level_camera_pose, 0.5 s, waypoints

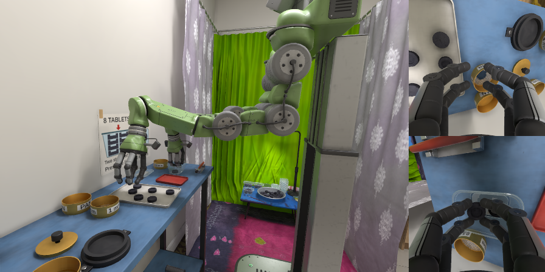R -132 297 984, 9 94 33, -24 34 -91, 11, tips 19 -14 146, 18 13 146, -18 12 146, -18 -13 146. L -242 244 606, -8 95 -32, -23 -33 -92, 21, tips 18 19 146, 18 -19 146, -18 -19 146, -18 19 146. Base. Camera 338, 0 15 99, 100 -3 0
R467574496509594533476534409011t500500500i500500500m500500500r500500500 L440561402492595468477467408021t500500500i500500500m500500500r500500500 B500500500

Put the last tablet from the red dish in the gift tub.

R467576497508594533476534409014t500498500i500501500m500501500r500499500 Lt500499500
